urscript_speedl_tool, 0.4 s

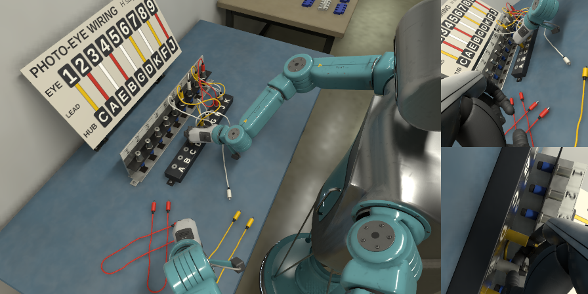R -93 856 725, -24 48 85, -97 -5 -24, 1, tips 16 35 106, 18 57 108, 6 45 62. L -70 716 241, 0 100 0, 32 1 -95, 14, tips 17 -27 106, 17 -67 107, 6 -43 74. Base. Camera 909, 0 80 60, 100 0 0

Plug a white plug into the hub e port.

speedl(in_tool([0.013, -0.001, 0.007, 0.00, 0.00, 0.00]), a=5) # right
rq_move(255) # right
set_thumb([0.000, 0.000, 0.000]) # right
set_index([0.000, 0.000, 0.000]) # right
set_middle([0.000, 0.000, 0.000]) # right
speedl(in_tool([0.000, 0.000, 0.000, 0.00, 0.00, 0.00]), a=5) # left
rq_move(218) # left
set_thumb([0.000, 0.000, 0.000]) # left
set_index([0.000, 0.000, 0.000]) # left
set_middle([0.000, 0.000, 0.000]) # left
set_base([0.000, 0.000, 0.000])
